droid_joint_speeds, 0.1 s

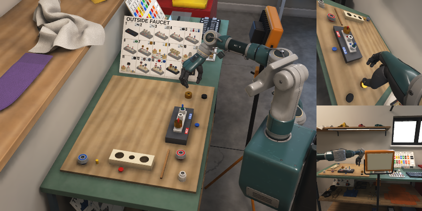R joints 104 70 -105 67 -52 74 114, 555 -427 131, -1 0 -100, 54 84 -1, 45, tips 14 17 124, 24 77 126, 6 77 126, -10 41 66, -21 39 59. Torso joints 679. Base. Camera -121 940 1152, 42 -67 -60, -85 -53 0

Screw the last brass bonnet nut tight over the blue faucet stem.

[-0.28, -0.21, 0.04, -0.69, 0.15, 0.00, -0.26, 0.53, 0.000, 0.000, 0.000, 0.000, 0.000, 0.000, 0.000, 0.000, 0.000, 0.000, 0.000, 0.000, 0.000, 0.000, 0.000, 0.000, 0.000, 0.000, 0.00]
